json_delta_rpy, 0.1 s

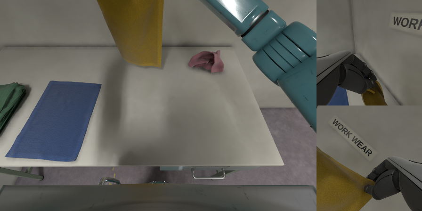R 728 5 1242, 62 16 -77, 74 20 64, 0, tips 12 45 122, 20 54 125, 4 57 125. L 729 242 1241, 66 -12 -74, -18 -98 0, 0, tips 13 -43 123, 21 -51 124, 3 -55 126. Base. Head 0 57. Camera 114 0 1425, 54 0 -84, 0 -100 0

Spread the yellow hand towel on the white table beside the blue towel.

{"right": {"position": {"x": -4.0, "y": 0.1, "z": -4.9}, "rotation": {"roll": 0.0, "pitch": 0.0, "yaw": 0.5}}, "left": {"position": {"x": -3.9, "y": 0.6, "z": -5.0}}}
